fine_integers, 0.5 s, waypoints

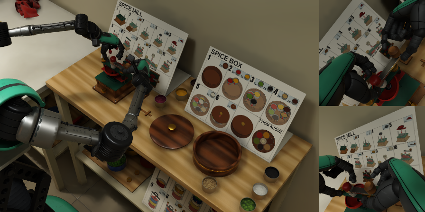R 596 -65 178, 0 88 -47, 100 -1 0, 31, tips 15 15 124, 15 78 125, 7 44 74, -10 40 65, -22 39 59. L 594 25 177, 1 1 -100, -92 39 -1, 34, tips 15 -22 124, 24 -71 126, 6 -71 125, -10 -41 66, -22 -39 60. Base. Camera -247 -970 1231, 52 45 -72, 66 -75 0
59643,-6508,17841,-15654,-15534,-9370,3071,1540,1502,12410,1522,7790,12528,667,4355,7354,-1022,4007,6462,-2171,3923,5934,59420,2461,17694,-17311,26055,-36,3398,1492,-2220,12436,2380,-7144,12568,647,-7092,12484,-1007,-4059,6595,-2163,-3888,5960,0,0,0

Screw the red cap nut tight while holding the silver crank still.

59554,-9358,19030,-15729,-15479,-9406,4034,1540,700,12410,1522,8690,12528,567,4356,7455,-1022,4006,6536,-2140,3941,5966,59201,3292,20524,-17678,26105,-337,4668,1492,-1419,12436,2380,-7942,12567,647,-7991,12584,-1010,-4063,6595,-2139,-3885,5968,-11,7,3
